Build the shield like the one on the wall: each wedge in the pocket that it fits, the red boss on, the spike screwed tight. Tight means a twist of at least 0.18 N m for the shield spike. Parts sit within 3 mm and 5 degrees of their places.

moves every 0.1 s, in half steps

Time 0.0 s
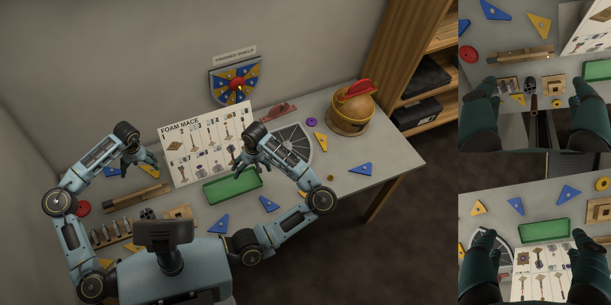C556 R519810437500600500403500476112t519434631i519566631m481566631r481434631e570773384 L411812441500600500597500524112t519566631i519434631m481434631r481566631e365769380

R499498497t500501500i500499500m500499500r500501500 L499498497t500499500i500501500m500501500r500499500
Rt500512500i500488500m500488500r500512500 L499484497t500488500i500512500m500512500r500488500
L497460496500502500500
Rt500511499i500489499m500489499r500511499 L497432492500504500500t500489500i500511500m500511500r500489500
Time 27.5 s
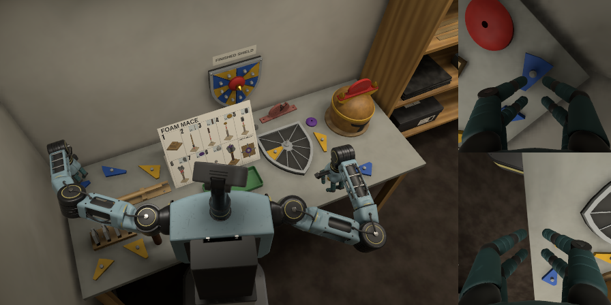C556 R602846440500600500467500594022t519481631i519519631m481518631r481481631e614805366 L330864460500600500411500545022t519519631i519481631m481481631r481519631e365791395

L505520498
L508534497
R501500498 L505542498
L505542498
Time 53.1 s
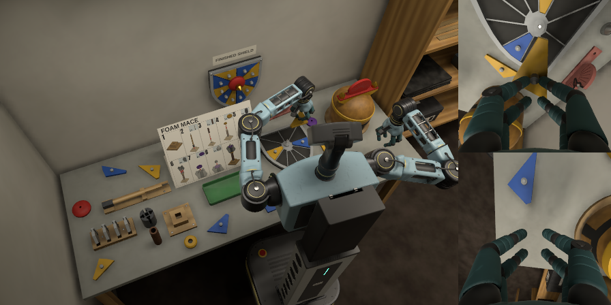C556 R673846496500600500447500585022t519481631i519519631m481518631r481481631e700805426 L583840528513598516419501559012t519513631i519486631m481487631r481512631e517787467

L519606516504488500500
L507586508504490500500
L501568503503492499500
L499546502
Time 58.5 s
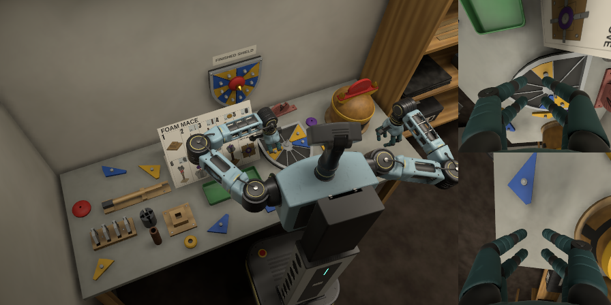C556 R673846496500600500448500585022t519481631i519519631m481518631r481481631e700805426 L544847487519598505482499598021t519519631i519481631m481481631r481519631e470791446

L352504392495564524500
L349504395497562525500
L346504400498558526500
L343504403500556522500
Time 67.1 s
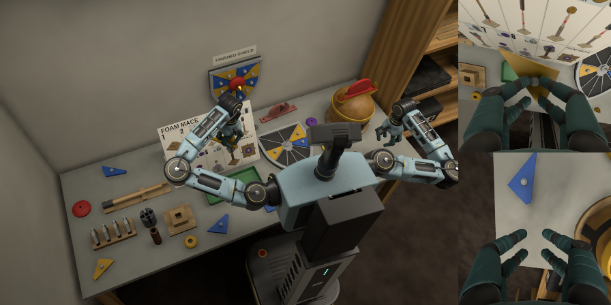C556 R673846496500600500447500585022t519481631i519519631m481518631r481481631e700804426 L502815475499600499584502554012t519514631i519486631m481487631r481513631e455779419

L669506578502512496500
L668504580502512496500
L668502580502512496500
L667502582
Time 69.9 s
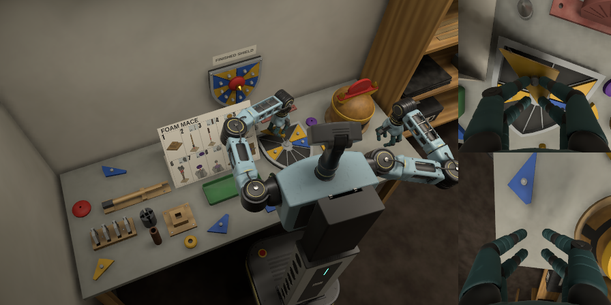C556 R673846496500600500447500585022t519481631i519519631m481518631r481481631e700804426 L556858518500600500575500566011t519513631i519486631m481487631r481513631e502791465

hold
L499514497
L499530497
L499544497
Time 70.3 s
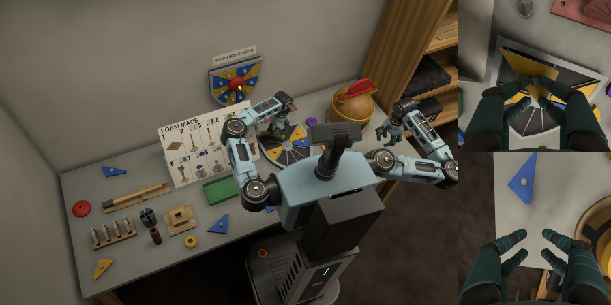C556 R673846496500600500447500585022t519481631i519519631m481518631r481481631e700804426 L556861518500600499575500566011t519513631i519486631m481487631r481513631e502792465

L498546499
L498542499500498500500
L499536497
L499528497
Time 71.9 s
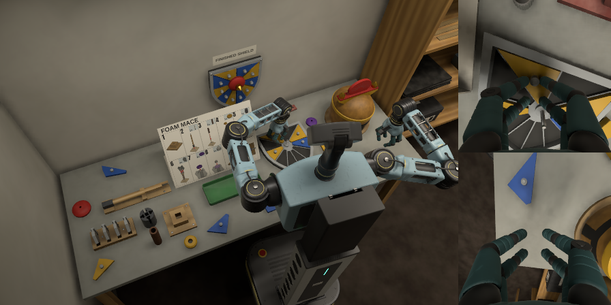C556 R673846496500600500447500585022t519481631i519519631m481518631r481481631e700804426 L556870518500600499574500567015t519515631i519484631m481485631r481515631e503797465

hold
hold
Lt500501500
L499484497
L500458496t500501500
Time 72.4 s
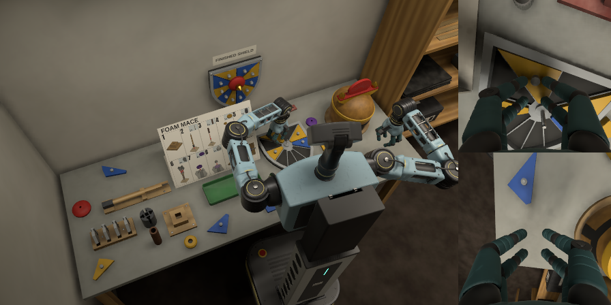C556 R673846496500600500447500585022t519481631i519519631m481518631r481481631e700804426 L556869518500600499574501567020t519518631i519482631m481482631r481518631e503797465

L505426480500506500500
L516400454500514500500i500499500r500501500
L518394418500522500500m500499500
L512404379500530500500
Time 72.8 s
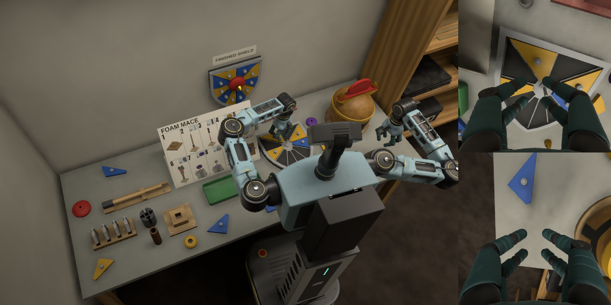C556 R673846496500600500447500585022t519481631i519519631m481518631r481481631e700804426 L558855511500600500579500561022t519519631i519481631m481482631r481519631e499790464

L491424353498534499500
L469446340498536499500
L446464347497534501500e406468447
L432478365497532501500
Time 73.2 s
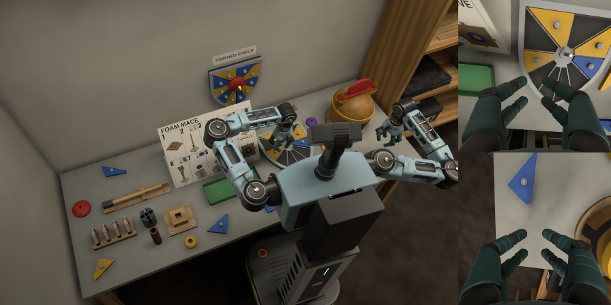C556 R673846496500600500447500585022t519481631i519519631m481518631r481481631e700804426 L554846488500600501589499545022t519519631i519481631m481481631r481519631e486783458

L426488391497528501500
L429494417496522500500
L437498442497518501500
L448500461497512501500
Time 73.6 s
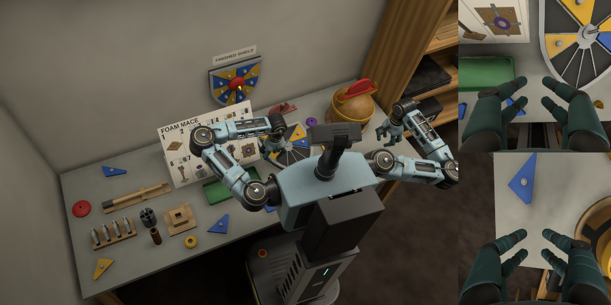C556 R673846496500600500448500585022t519481631i519519631m481518631r481481631e700805426 L543845475500600500594500534022t519519631i519481631m481481631r481519631e473781449

L460500476497508501500
L472500484
L482500491
L491500496500502500500
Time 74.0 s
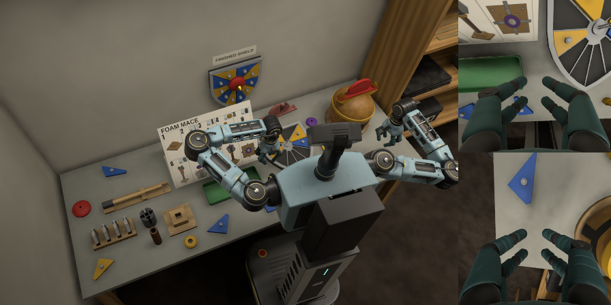C556 R673846496500600500447500585022t519481631i519519631m481518631r481481631e700805426 L539845473500600500595500532022t519519631i519481631m481481631r481519631e469782444

L495500497
hold
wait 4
R497498496
hold
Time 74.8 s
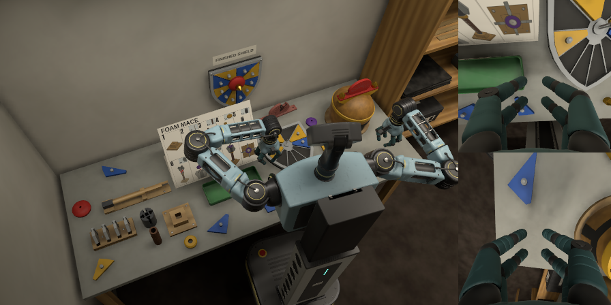C556 R673846496500600500447500585022t519481631i519519631m481518631r481481631e700805426 L539845473500600500595500531022t519519631i519481631m481481631r481519631e469782444

hold
hold
B500501500
B500507497
B501519491
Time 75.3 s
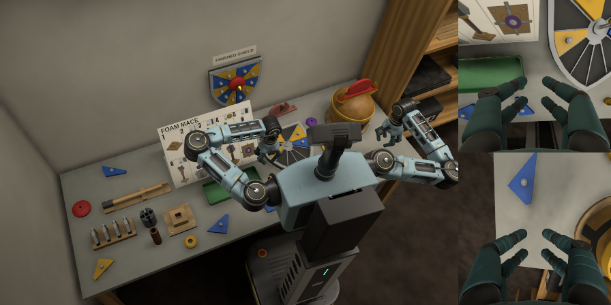C556 R673846496500600500448500585022t519481631i519519631m481518631r481481631e699805425 L539845473500600500595500531022t519519631i519481631m481481631r481519631e468782444

R495496497 L495500496500500500500 B503533484
L491500496 B505546478
B505556474
B506562471
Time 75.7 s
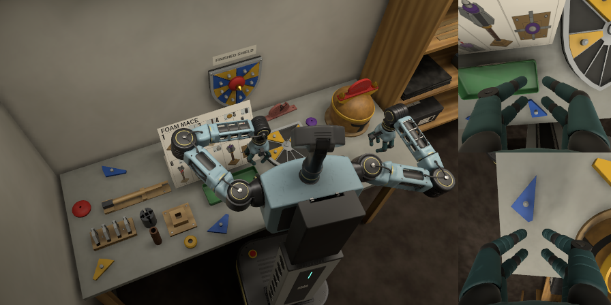C556 R663846489500600500452500588022t519481631i519519631m481518631r481481631e684805416 L528845472500600500596500526022t519519631i519481631m481481631r481519631e453782447

B506565469
B506564469
B505560471
B505552475
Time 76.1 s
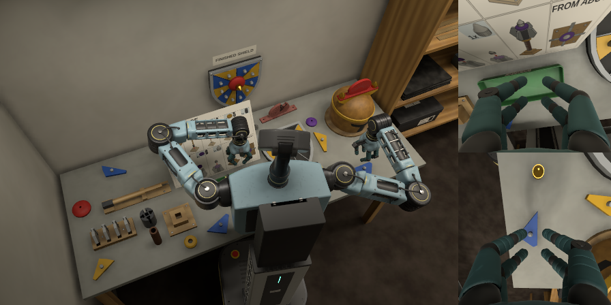C556 R644846476500600500460500591022t519481631i519519631m481518631r481481631e659805402 L508845472500600499598500518022t519519631i519481631m481481631r481519631e433782454

B504542480
B503530486
B501516493
hold
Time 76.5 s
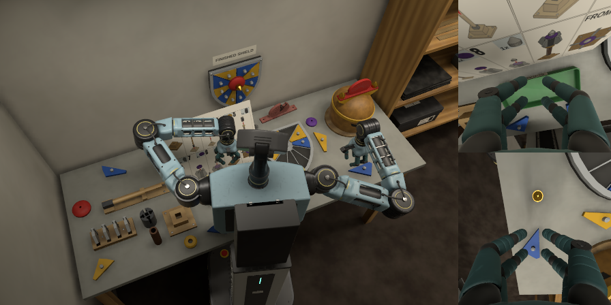C556 R631845470500600500465500594022t519481631i519519631m481518631r481481631e646805396 L495846473500600499599500513022t519519631i519481631m481481631r481519631e422782458

hold
hold
hold
hold
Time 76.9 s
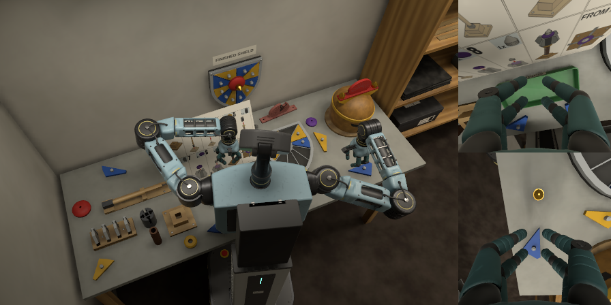C556 R633846470500600500465500593022t519481631i519519631m481518631r481481631e646805396 L497845472500600499599500513022t519519631i519481631m481481631r481519631e422782458

hold
hold
hold
R507498499500522500500
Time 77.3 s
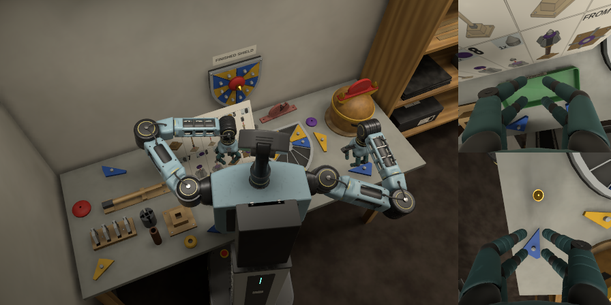C556 R632846470500600500464500593022t519481631i519519631m481518631r481481631e646805396 L497845472500600499599500513022t519519631i519481631m481481631r481519631e422782458

R517498502500546500500
R528500502500580500500e500502500
R536502504500604500500e500504500
R543506503500624500500e499506502
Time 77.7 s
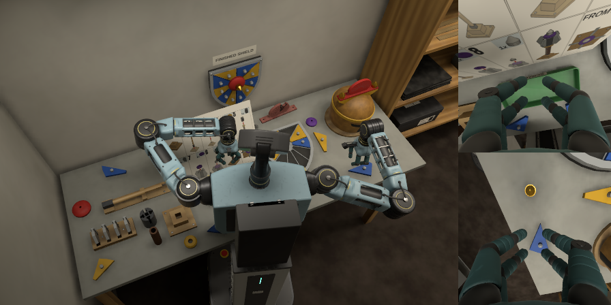C556 R636846471500600500498500600022t519481631i519519631m481518631r481481631e646805396 L496845472500600499599500513022t519519631i519481631m481481631r481519631e422782458

R547508505501636498500e500502504
R547512505501642498500e500502504
R547516505501646498500e500504504
R542522505501646498500e500506504
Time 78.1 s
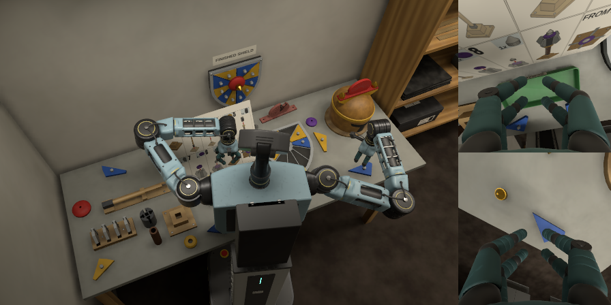C556 R643848472500600500566500575022t519481631i519519631m481518631r481481631e646805396 L497845472500600500599500513022t519519631i519481631m481481631r481519631e422782458

R538526503500646500500e500506504
R534532503501644498500e499506502
R528536502501638498500e499506502
R520536501501628498500e499504502
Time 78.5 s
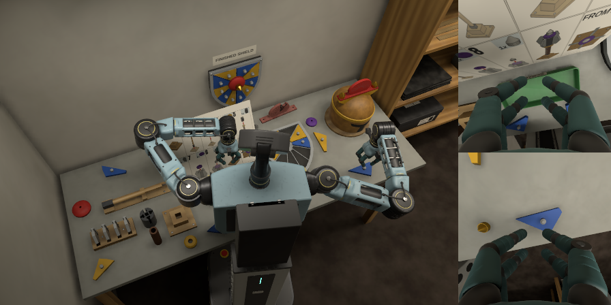C556 R649852473499600500599501515022t519481631i519519631m481518631r481481631e646806397 L497845472500600499599500513022t519519631i519481631m481481631r481519631e422782457

R513534500500612500500e499506502
R507530499500594500500e498508499
R504530497500576500500
R501532498501552498500
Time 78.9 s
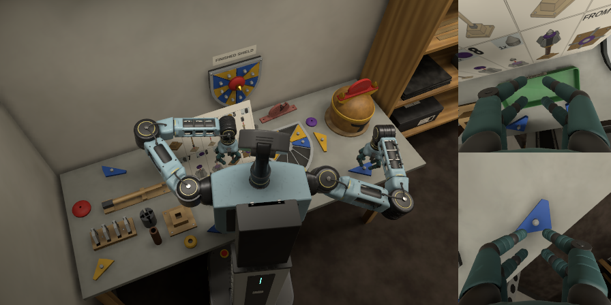C556 R651858473499600500588500452022t519481631i519519631m481518631r481481631e646807397 L497845472500600499599500513022t519519631i519481631m481481631r481519631e422782457

R501532498501530498500
R499528497
R499518497
R498510499
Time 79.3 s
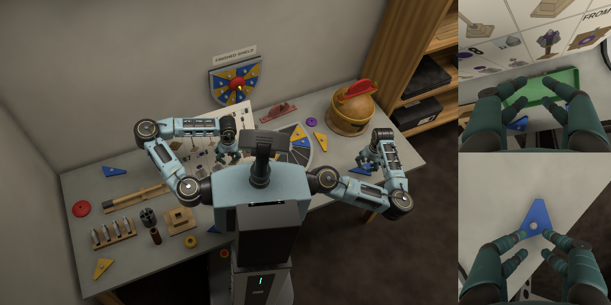C556 R652863473500600500581500441022t519481631i519519631m481518631r481481631e646807397 L497845472500600499599500513022t519519631i519481631m481481631r481519631e422782458

hold
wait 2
R499498497
hold
R499500497
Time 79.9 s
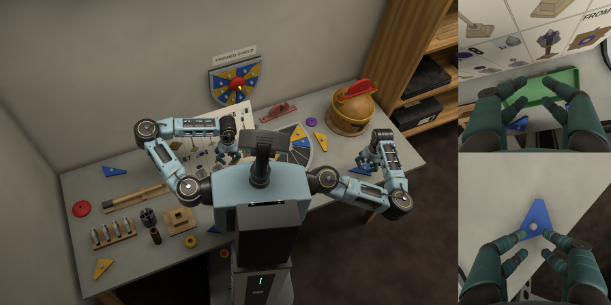C556 R652864473500600500581500441022t519481631i519519631m481518631r481481631e646807397 L497845472500600499599500513022t519519631i519481631m481481631r481519631e422782458

R496512498500502500500
R494526499
R494538499
R495542497500502500500
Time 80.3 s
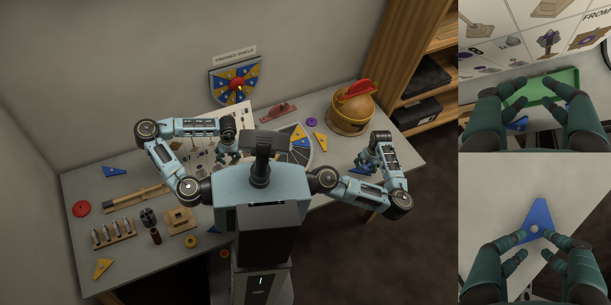C556 R651868473500600500580500440022t519481631i519519631m481518631r481481631e646807397 L497845472500600499599500513022t519519631i519481631m481481631r481519631e422782458

R496536498e499506502
R497526496
R498514499
hold
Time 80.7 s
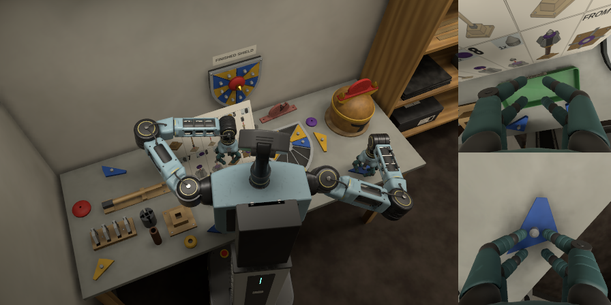C556 R651872473500600500580500440022t519481631i519519631m481518631r481481631e646808397 L497845472500600500599500513022t519519631i519481631m481481631r481519631e422782458

hold
Rt500504500i500495500m500495500r500505500
hold
Rt500504500r500505500
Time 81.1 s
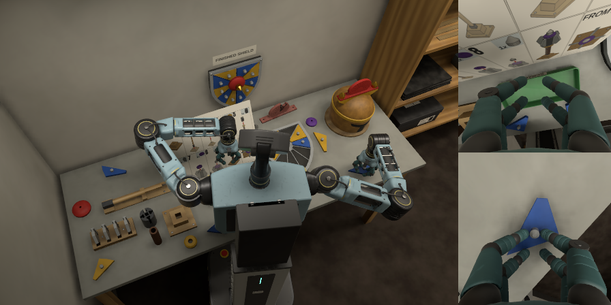C556 R651872473500600500580500440015t519484631i519516631m481515631r481485631e646808397 L497845472500600499599500513022t519519631i519481631m481481631r481519631e422782458

Rt500501500i500498499m500498499r500503499
Rt500501500i500498499m500498499r500502499
Rr500502499
Ri500498500
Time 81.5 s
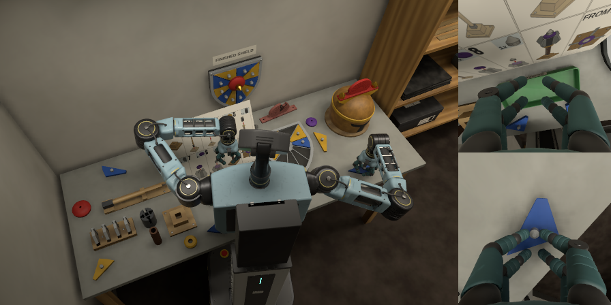C556 R651872473500600500580500440013t519485631i519515630m481513630r481487630e646808397 L497845472500600499599500513022t519519631i519481631m481481631r481519631e422782458

Rm500499500
hold
hold
R496470498t500501499
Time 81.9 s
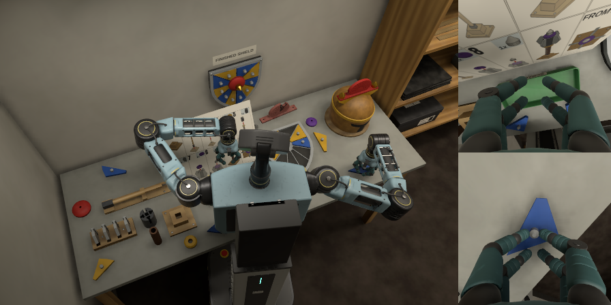C556 R651872473500600500580500440013t519485631i519514631m481512630r481488630e646808397 L497845472500600499599500513022t519519631i519481631m481481631r481519631e422782458

R496438500500492500500
R484398510500464500500
R468374520500432500500t500501500e509486522
R442374541500394500500e516478550
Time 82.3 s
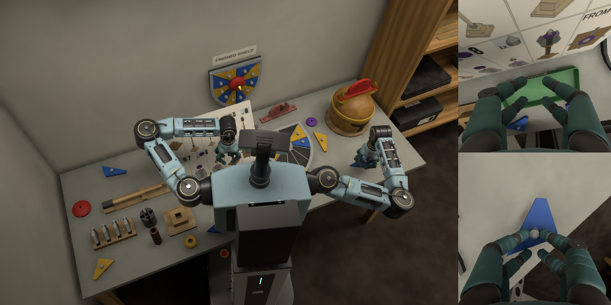C556 R649860475500600500588500452013t519485630i519514631m481512630r481488630e646806398 L497845472500600499599500513022t519519631i519481631m481481631r481519631e422782458

R421390557500370500500e519470570
R400422573498354499500e521458588
R388450583500346500500e517446606
R379474588500344500500i500498499e508442615
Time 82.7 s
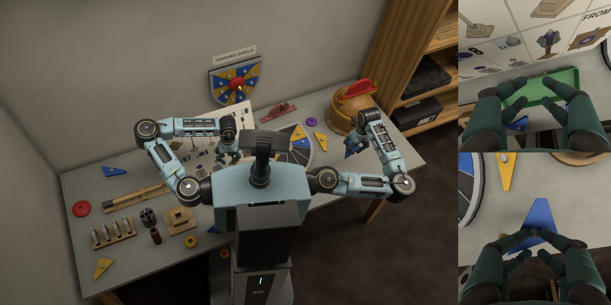C556 R633845487501600500594499533013t519485631i519514631m481512630r481488630e649801410 L497845473500600499599500513022t519519631i519481631m481481631r481519631e422782458

R376490591499344502500
R373496592499346502500
R373498592499346502500
R372498593501344503500
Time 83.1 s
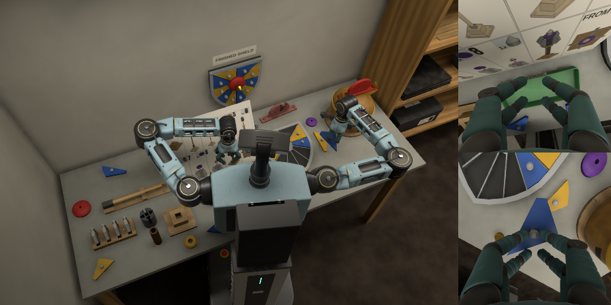C556 R616845499501600499548500588012t519485631i519514631m481512630r481488630e648791430 L497845472500600500599500513022t519519631i519481631m481481631r481519631e422782458

R372500593501344503500e449444631
R372500593501344503500e434446630
R372500593501344503500
R375502592501346503500
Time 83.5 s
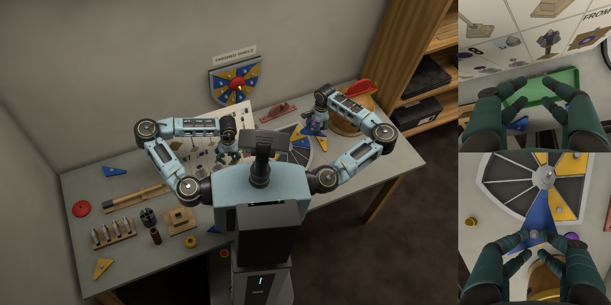C556 R594845515501600499457502590012t519485631i519514630m481512630r481488630e638782451 L496845472500600500599500513022t519519631i519481631m481481631r481519631e422782458

R376506591503348504500
R384516583503356504500
R394526575504370502500e406506588
R415540561502390501500e417512569
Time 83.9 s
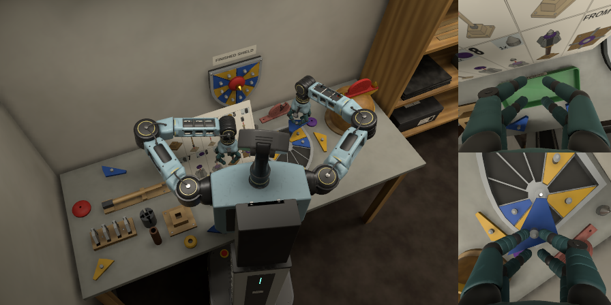C556 R578847527500600499410501543012t519485631i519514630m481512630r481488630e624781467 L496845473500600500599500513022t519519631i519481631m481481631r481519631e422782458

R436550544502412501500
R460552527502438501500
R480550515504462502500
R493538505502480501500
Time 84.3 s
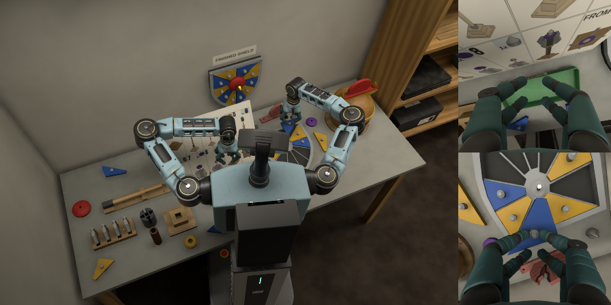C556 R570855533500600499400500502012t519485631i519514630m481512630r481488630e615784473 L496845472500600500599500513022t519519631i519481631m481481631r481519631e422782458

R497526501502490501500
hold
hold
R499502497
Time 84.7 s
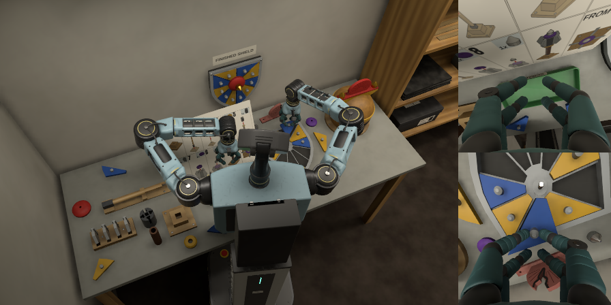C556 R570858533500600500400500499012t519485631i519514630m481512630r481488630e615786474 L496845472500600499599500513022t519519631i519481631m481481631r481519631e422782457

hold
hold
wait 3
R501514498
R503530499
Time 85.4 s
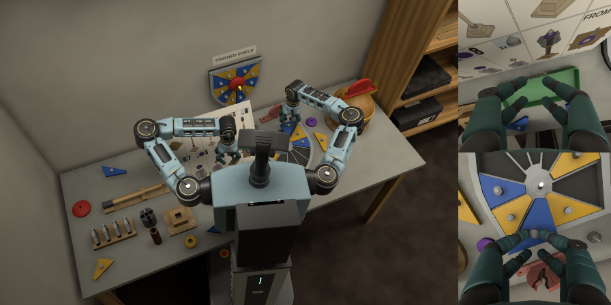C556 R570858533500600500400500499012t519485631i519514630m481512630r481488630e615786474 L496845472500600499599500513022t519519631i519481631m481481631r481519631e422782458

R503544499
R502546501
R501542498
R499534497
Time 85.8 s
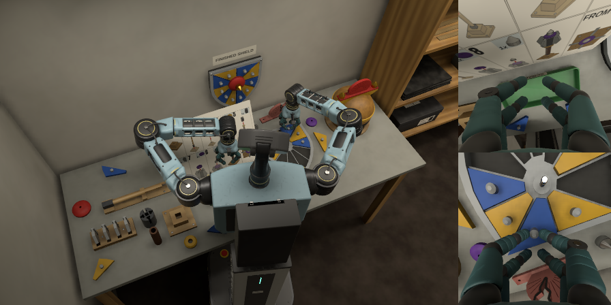C556 R570865534500600500400500499012t519485631i519514630m481512630r481488630e614789474 L496845472500600499599500513022t519519631i519481631m481481631r481519631e422782458

R499528497
R499520497
R499514497
R499510497
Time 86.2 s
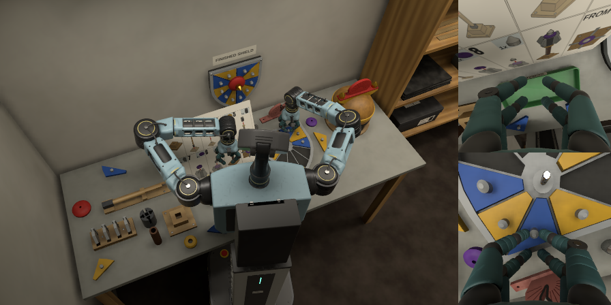C556 R570869534500600500400500499012t519485631i519514630m481512630r481488630e614791475 L496845472500600499599500513022t519519631i519481631m481481631r481519631e422782458

hold
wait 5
R501498498
hold
hold
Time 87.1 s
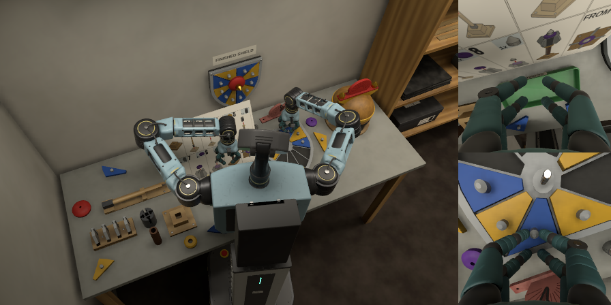C556 R570870534500600500400500499012t519485631i519514630m481512630r481488630e614791475 L496845472500600499599500513022t519519631i519481631m481481631r481519631e422782458

Ri500499500
Rt500499500i500499500
Rt500498500i500502500m500502500r500498500
Rt500496500i500504500m500504500r500496500
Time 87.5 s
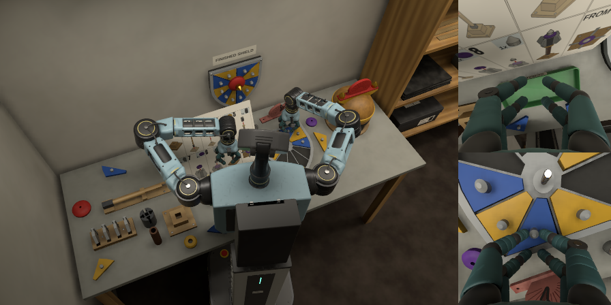C556 R570870534500600500400500499015t519484631i519515631m481513630r481487630e614791475 L496845472500600499599500513022t519519631i519481631m481481631r481519631e422782458

Rt500497500
Rm500504500r500496500
Ri500502500
Rm500503501r500497501
R501484498e497488501
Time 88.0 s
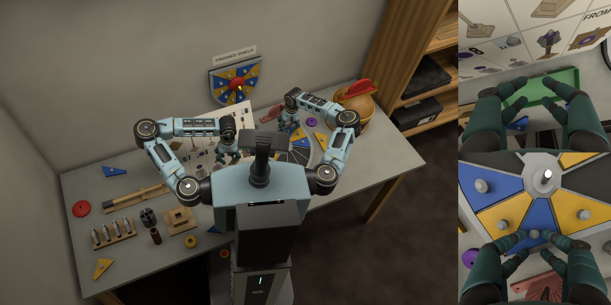C556 R570870534500600500400500499021t519481631i519518631m481517630r481482630e614791475 L496845472500600499599500513022t519519631i519481631m481481631r481519631e422782458

R502458496500502500500
R510428494500526500500
R519408489500566500500
R536406482500604500500e536458471
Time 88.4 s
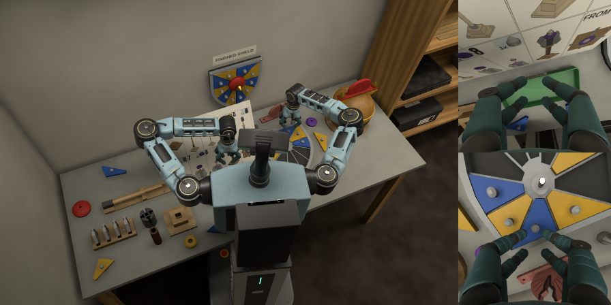C556 R571864533500600500400500505021t519481631i519519631m481518631r481481631e616787473 L496845473500600499599500513022t519519631i519481631m481481631r481519631e422782458

R551418474500632500500e544462464
R566434465500646500500e553468455
R577452460498652499500e555478451
R583468458498654499500e558488444
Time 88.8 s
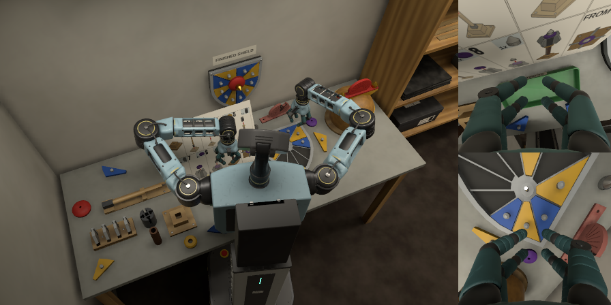C556 R581850529500600501434499575021t519481631i519519631m481519631r481481631e624781467 L496845472500600499599500513022t519519631i519481631m481481631r481519631e422782458

R586482455498654499500e558498441
R586492455500654500500e557504439
R589500454500654500500e552506439
R589508454500652500500
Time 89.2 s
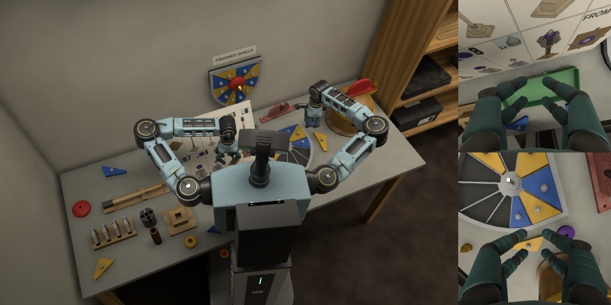C556 R593848523500600500501500600021t519481631i519519631m481519631r481481631e634781457 L496845472500600499599500513022t519519631i519481631m481481631r481519631e422782458

R586516455498652499500
R578526458498646499500
R567536464498634499500
R552544472500618500500
